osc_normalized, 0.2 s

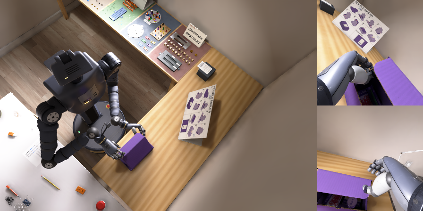R 456 -79 236, 43 32 -84, 90 -21 38, 43, tips 15 18 124, 21 76 126, 4 76 125, -13 77 122, -27 78 109. L 476 98 118, 93 -24 -27, -25 -97 -1, 0, tips 19 -44 122, 21 -60 127, 4 -58 125, -12 -61 121, -25 -56 110. Base. Camera 677 -174 1683, -17 32 -93, 73 68 10

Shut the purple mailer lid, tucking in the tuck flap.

[0.013, 0.163, -0.019, -0.167, 0.053, 0.141, 0.04, 0.000, 0.000, 0.000, 0.000, 0.008, 0.000, 0.000, 0.011, 0.000, 0.000, 0.006, 0.000, -0.003, 0.006, 0.000, 0.000, 0.000, 0.000, 0.000, 0.000, 0.000, 1.00, 0.000, 0.000, 0.000, 0.000, 0.000, 0.000, 0.000, 0.000, 0.000, 0.000, 0.000, 0.000, 0.000, 0.000, 0.000, 0.000, 0.000, 0.000]
